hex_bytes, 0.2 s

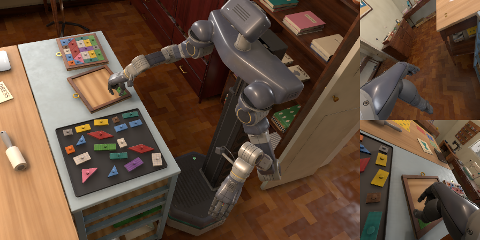R -153 1219 1183, 0 100 0, -99 0 11, 11, tips 15 28 124, 15 65 126, 7 43 73, -10 41 63, -21 39 58. L 308 1126 574, 0 100 0, 54 0 84, 96, tips 15 12 123, 21 -106 124, 4 -106 125, -13 -107 122, -28 -104 102. Base. Camera 1296, 11 75 65, 99 -14 0

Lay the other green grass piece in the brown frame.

A4D7E87FB7F180865BE1F8008008008008008008008008008007FE8137FC8018178037FC801800800800000800800800800800800800800800800800800800800800800800800
